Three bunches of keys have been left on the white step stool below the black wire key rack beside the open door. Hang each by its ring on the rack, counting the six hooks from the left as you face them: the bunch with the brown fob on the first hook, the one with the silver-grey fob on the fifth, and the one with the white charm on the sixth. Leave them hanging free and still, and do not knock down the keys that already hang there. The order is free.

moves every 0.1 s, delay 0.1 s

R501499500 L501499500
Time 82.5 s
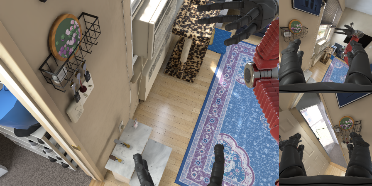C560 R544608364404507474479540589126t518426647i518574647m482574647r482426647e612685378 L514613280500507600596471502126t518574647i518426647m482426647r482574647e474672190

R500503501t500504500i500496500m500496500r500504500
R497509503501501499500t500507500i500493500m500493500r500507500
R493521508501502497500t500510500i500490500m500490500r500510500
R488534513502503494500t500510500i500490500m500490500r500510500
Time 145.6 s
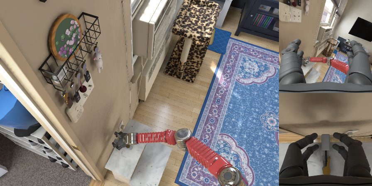C560 R459906388450584523541500591041t518472647i518528647m482528646r482472646e561820361 L514724280500507600596471502126t518574647i518426647m482426647r482574647e463773186

Rt500506499i500494499m500496500r500504500
Rt500506500m500495500r500505500
Rt500505500i500494500m500494500r500506500
Rt500504500i500495500m500495500r500505500
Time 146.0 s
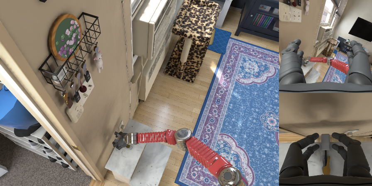C560 R459906388450584522541500591030t518477646i518523646m482525647r482475647e561820361 L514724280500507600596471502126t518574647i518426647m482426647r482574647e463773186

Rt500505500i500496500m500495500r500505500
Rt500505500i500495500m500495500r500505500
R500499500t500505500i500495500m500495500r500505500
Rt500505500i500495500m500499500r500501500
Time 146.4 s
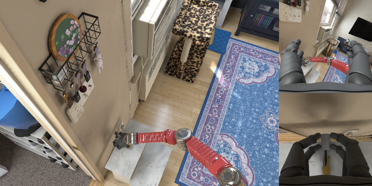C560 R459906388450584522541500591019t518483647i518518647m482521647r482479647e561820361 L514724280500507600596471502126t518574647i518426647m482426647r482574647e463773186

Rt500505500i500495500
Rt500505500i500495500
Rt500505500i500495500
Rt500505500i500495500
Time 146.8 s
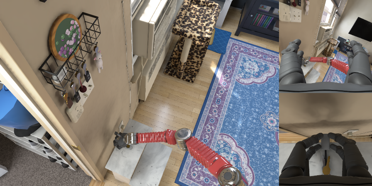C560 R459906389451584522541500591007t518489647i518512647m482521647r482479647e561820361 L514724280500507600596471502126t518574647i518426647m482426647r482574647e463773186

Rt500505500i500495500
Rt500505500i500495500
Rt500501500i500499500m500498500r500502500
Rt500506497i500490495m500488496r500512496
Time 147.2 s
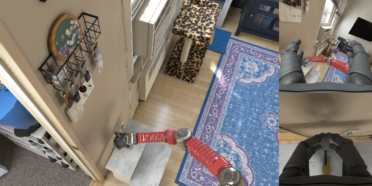C560 R459906389451584522541500591000t518494647i518508647m482521647r482479647e561820361 L514724280500507600596471502126t518574647i518426647m482426647r482574647e463773186

Rt500515491i500476486m500474489r500526489
Rt500518489i500473483m500470486r500530486
Rt500511494i500483491m500480492r500520492
Rt500503498i500494497m500491497r500509497
Rt500499500i500499499m500496499r500504499
Rm500495499
